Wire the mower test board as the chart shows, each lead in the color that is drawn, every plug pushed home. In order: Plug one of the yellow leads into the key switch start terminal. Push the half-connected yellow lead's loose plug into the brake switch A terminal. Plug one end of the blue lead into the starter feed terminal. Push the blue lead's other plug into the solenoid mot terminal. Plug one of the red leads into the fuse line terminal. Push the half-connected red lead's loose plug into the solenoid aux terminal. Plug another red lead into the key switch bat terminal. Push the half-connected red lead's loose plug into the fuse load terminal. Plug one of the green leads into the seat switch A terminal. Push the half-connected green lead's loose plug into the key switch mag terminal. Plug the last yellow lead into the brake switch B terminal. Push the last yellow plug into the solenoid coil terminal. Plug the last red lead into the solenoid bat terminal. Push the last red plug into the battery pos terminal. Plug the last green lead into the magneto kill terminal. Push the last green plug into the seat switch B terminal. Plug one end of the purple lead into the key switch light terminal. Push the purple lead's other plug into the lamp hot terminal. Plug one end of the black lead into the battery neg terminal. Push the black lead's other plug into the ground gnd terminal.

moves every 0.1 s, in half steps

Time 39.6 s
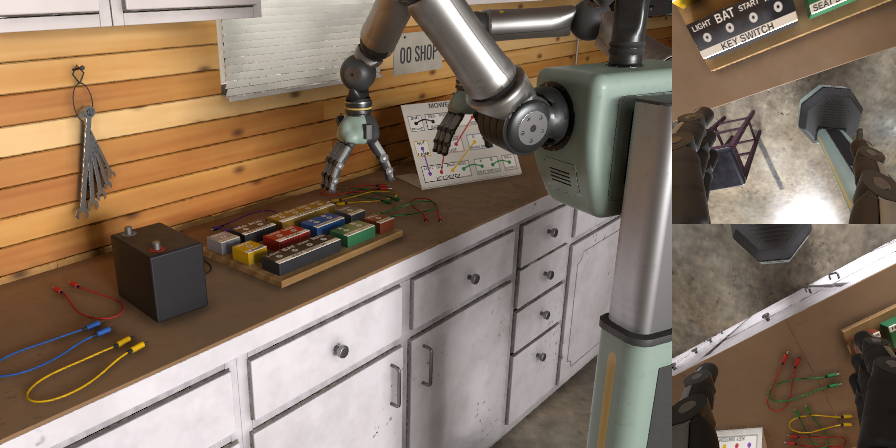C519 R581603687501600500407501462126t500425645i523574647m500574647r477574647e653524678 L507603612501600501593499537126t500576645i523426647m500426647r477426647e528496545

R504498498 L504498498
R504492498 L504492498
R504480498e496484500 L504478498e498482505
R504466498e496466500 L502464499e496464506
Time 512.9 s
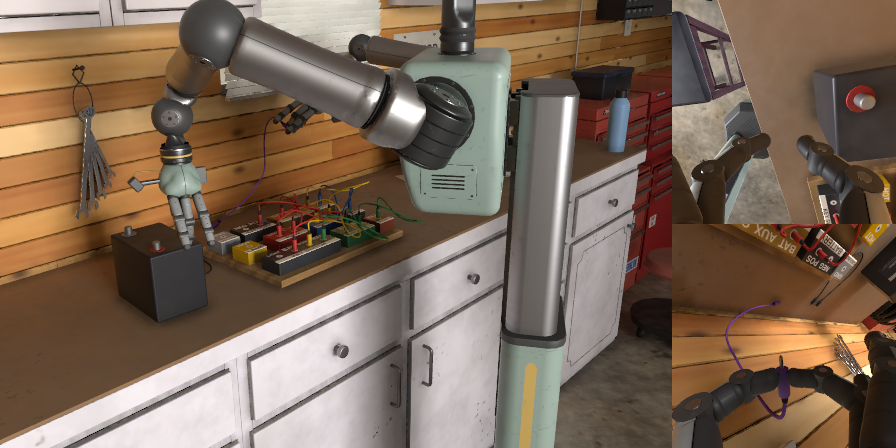C519 R462596725429567478497466406006t500487628i523582644m500510629r477578645e581553706 L419615562501600495456505589025t500522645i523397629m500479647r477398629e452517503

R528442562547450546500
R522446564549454545500
R518450566550458544500
R519456568548464543500
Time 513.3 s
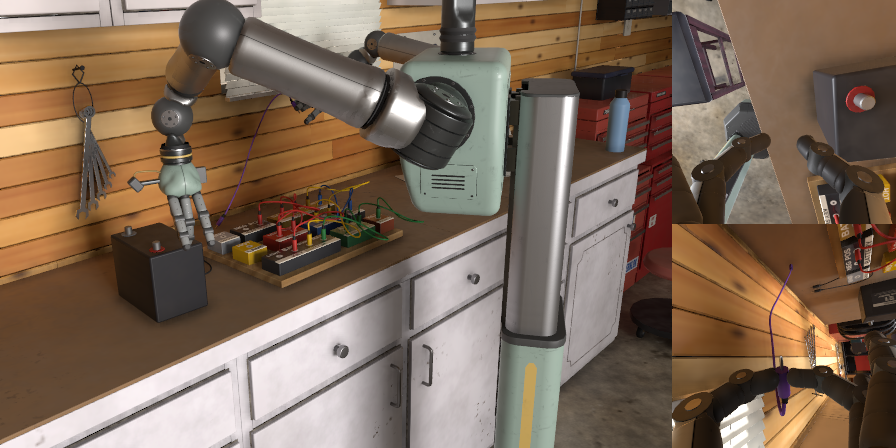C519 R467584740418550471537507407006t500487628i523582644m500510629r477578645e583553706 L419615562501600495456505589025t500522645i523397629m500479647r477398629e452517503

R525464566541474537500
R540474561530488527500
R560482558520498518500
R578488553510508509500
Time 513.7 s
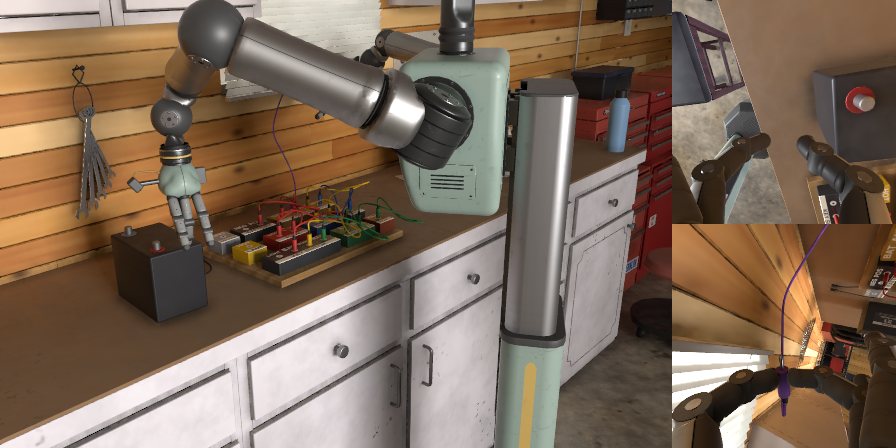C519 R475578754412538472543537417006t500487628i523582644m500510629r477578645e580552706 L419616562501600495456505589025t500522645i523397629m500479647r477398629e452517503

R587490538504516505500
R592486519503518501500e562524483
R592476497500516500500e566530477
R586466472500514500500e575538472
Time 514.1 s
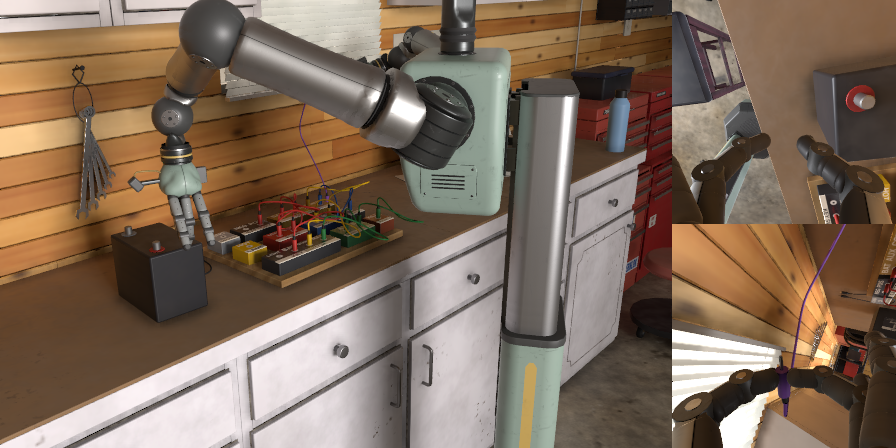C519 R494575760409537483532539414006t500487628i523582644m500510629r477577645e593557702 L419615562501600495456505589025t500522645i523397629m500479647r477398629e452517503

R585464454499514498500t500507497i500499500m500487492e584538457
R585458444500512500500e587530447
R585454439500512500500e584518446
R585454439500512500500t500508496i500497501e580510442
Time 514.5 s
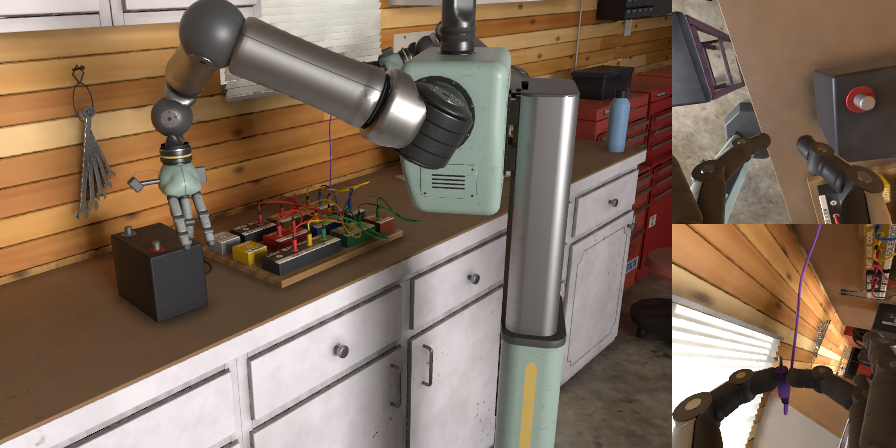C519 R513567750408538493522539411006t500486629i523581644m500510629r477578645e613565691 L419616562501600495456505589025t500522645i523397629m500479647r477398629e451517503

R584454440500510500500e572502438
R584454440500510500500e569496435
R582454441500512500500e565494430
R582454441498512501500
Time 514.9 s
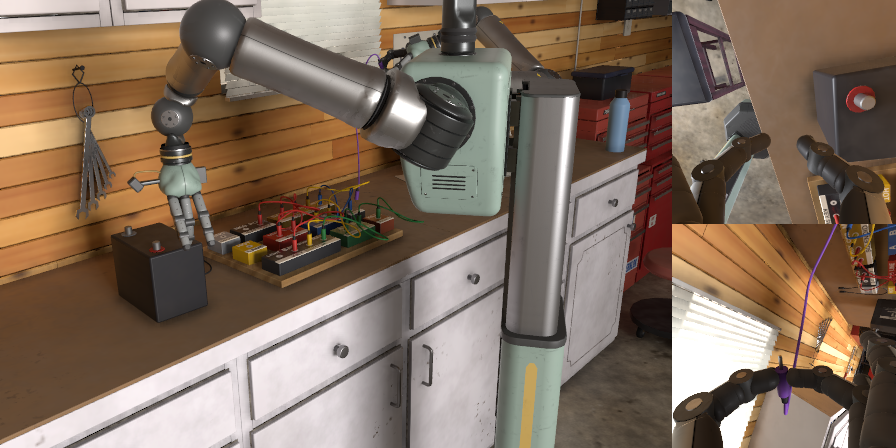C519 R531557738407538503514539409005t500486629i523578645m500510629r477578645e629565675 L419616562501600495456505589025t500522645i523397629m500479647r477398629e452517503

R580456442500510500500
R570464450500508500500
R555472460500506500500
R538480472498504501500
